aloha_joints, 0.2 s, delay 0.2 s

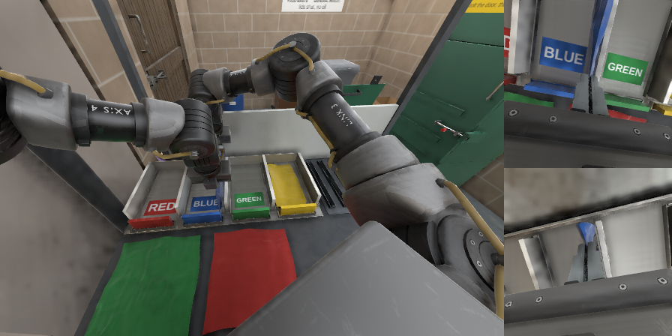R joints 112 16 -121 79 -69 5 -2, 672 -220 145, 31 -15 -94, -44 -90 0, 2. L joints 119 -17 -113 90 -55 7 -6, 498 -136 145, 31 -15 -94, -44 -90 0, 2. Torso joints 719. Base. Head -32 43. Camera 121 -44 564, 62 -38 -68, -52 -85 0
[2.072, -0.299, -1.981, 1.574, -0.965, 0.127, -0.101, 0.02, 1.954, 0.276, -2.116, 1.383, -1.196, 0.093, -0.030, 0.02, 0.719, 0.000, 0.000, 0.000, -0.551, 0.749]

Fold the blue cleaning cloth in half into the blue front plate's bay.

[2.060, -0.301, -2.010, 1.584, -0.938, 0.110, -0.094, 0.00, 1.933, 0.267, -2.119, 1.376, -1.184, 0.078, -0.024, 0.04, 0.719, 0.000, 0.000, 0.000, -0.549, 0.749]
